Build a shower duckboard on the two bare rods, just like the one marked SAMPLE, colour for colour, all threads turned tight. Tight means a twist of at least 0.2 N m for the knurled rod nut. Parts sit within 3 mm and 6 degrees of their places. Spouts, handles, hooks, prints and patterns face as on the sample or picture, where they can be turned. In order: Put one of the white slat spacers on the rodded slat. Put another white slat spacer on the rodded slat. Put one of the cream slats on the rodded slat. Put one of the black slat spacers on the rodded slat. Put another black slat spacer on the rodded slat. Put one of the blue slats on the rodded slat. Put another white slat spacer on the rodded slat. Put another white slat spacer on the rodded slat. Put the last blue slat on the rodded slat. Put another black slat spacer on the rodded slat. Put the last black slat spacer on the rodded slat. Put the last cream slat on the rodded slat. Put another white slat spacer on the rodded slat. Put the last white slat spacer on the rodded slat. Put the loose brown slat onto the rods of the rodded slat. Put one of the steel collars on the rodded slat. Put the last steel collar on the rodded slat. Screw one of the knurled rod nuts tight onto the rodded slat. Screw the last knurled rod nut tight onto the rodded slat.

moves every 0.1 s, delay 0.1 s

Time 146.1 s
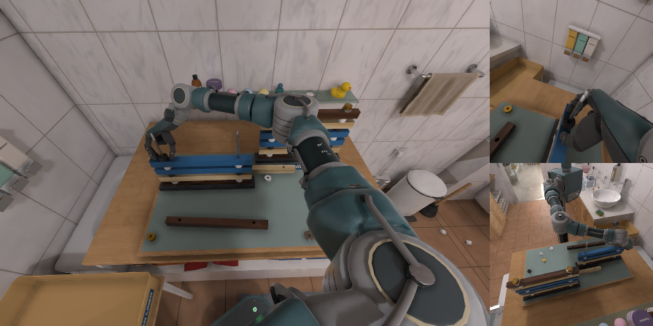C550 R431616357497594467400499506040t515519625i524574626m506575625r490540564l479539559e529565337 E468550

R505492511r500501502
R512484524
R526479530
R540479527e521490501
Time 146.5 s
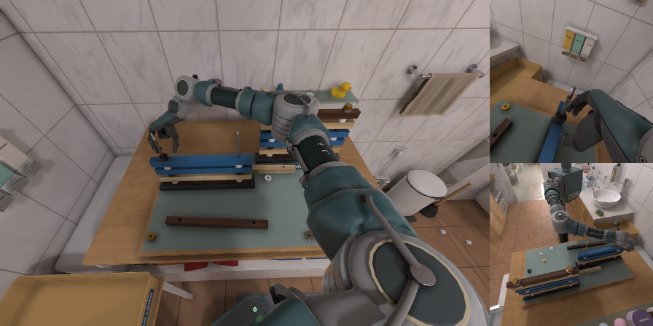C550 R436611365497594467400499506040t515519625i524574626m506575625r490540566l479539559e530563338 E468550

R551482519501502500500e535491502
R555486512500503500500e544493498
R557492505500505500500
R557495500500507500500
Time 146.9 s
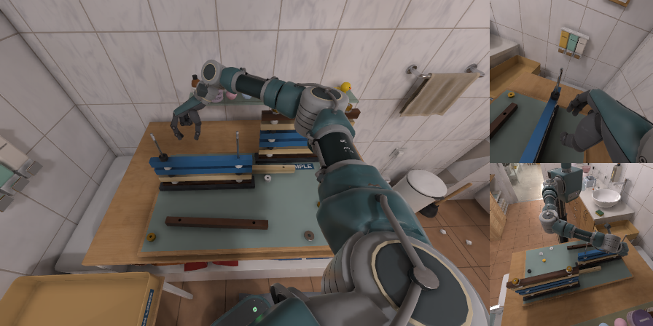C550 R457606372495594467401498510040t515519625i524574626m506575625r490541566l479539559e548560337 E468550

R558498496500509499500
R558499495500510499500
R558502494500511500500e554496478
R558503492499511500500
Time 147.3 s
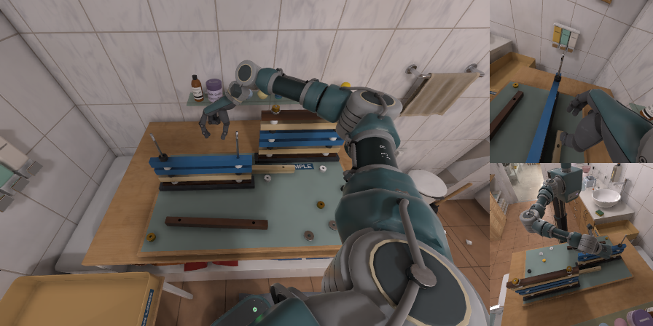C550 R481606371491595469403498524040t515519625i524574626m506575625r490541566l479539559e571559330 E468550

R558503491499511500500
R558504490499512500500
R558504490500513500500
R558505489500513499500
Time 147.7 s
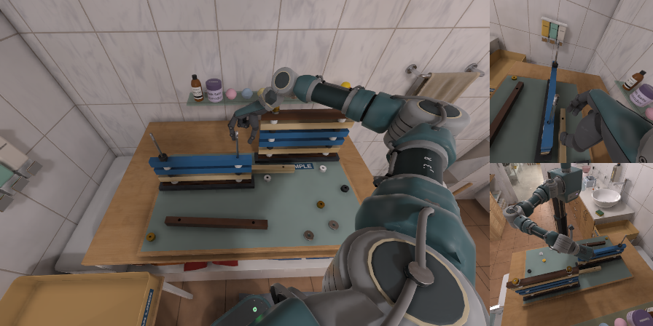C550 R505608368485594470409498540040t515519625i524574626m506575625r490541566l479539559e591557316 E468550

R558506489500513499500
R557509489500513500500
R557510490500514500500
R557512489499515500500
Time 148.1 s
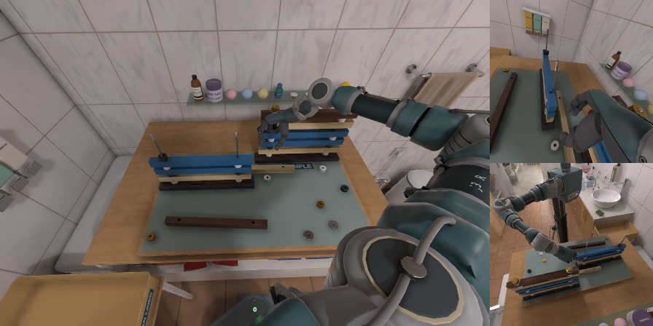C550 R528611364480594474418498557040t515519625i524574626m506575625r490541566l479539559e605554300 E468550

R557513489499516500500
R556515489500516499500e518492463
R555517489500517499500
R554519489500517500500
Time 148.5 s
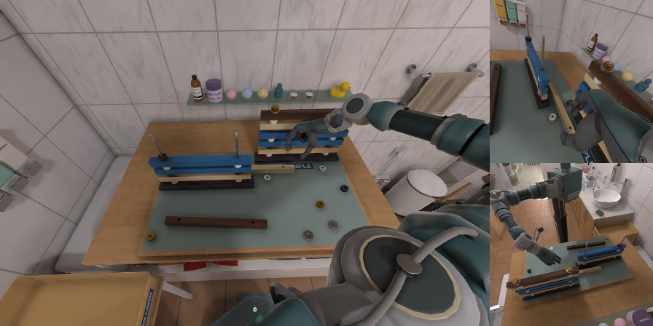C550 R550617361474594478433499575040t515519625i524574626m506575625r490541566l479539559e613550284 E468550

R554522489500518500500
R553524489500518499500
R551526489500519499500
R550527489500520500500
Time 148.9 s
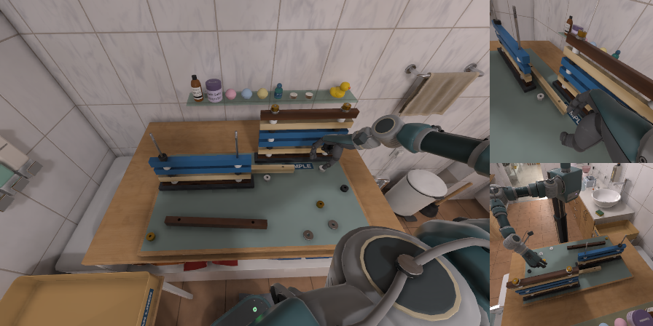C550 R572627357469594485455499589040t515519625i524574626m506575625r490541566l479539559e616547272 E468550

R549528490500520500500
R549529490500520499500
R547530491500519499500
R544531491500518499500
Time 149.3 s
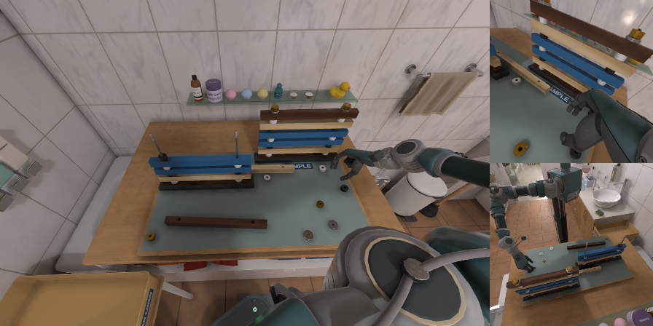C550 R592639354466594494482499598040t515519625i524574626m506575625r490541566l479539559e618550265 E468550

R534527493500514499500
R523520495500510500500
R510510498
hold
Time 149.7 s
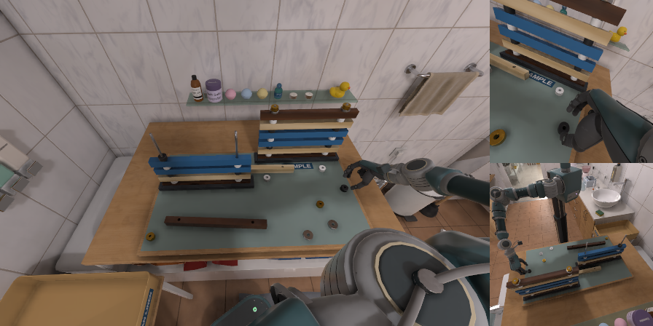C550 R603648352465594499497499600040t515519625i524574626m506575625r490541566l479539559e618555263 E468550

R498500500500500499500
hold
hold
hold
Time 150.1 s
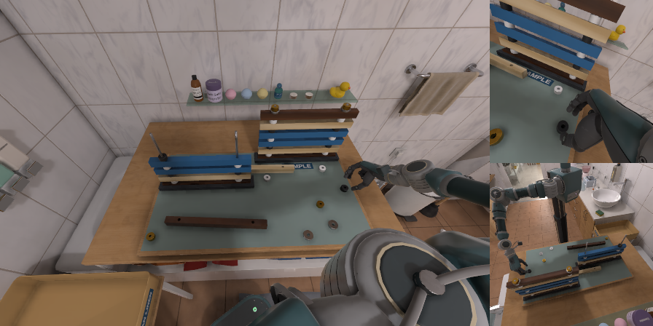C550 R603649352466594499497500600040t515519625i524574626m506575625r490541566l479539559e618555263 E468550

hold
R498498501
R497498501
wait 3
R497512499
